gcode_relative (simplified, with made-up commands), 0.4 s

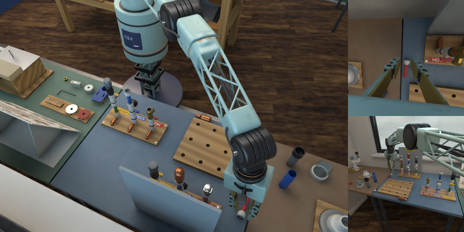R 828 853 78, 9 15 -98, -9 -98 -16, 39. Base. Camera 1170 773 977, -54 -27 -80, -42 91 -2

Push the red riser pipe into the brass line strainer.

G91 G1 X0.9 Y1.8 Z-31.1 A0.0 B0.0 C0.5 S39.3
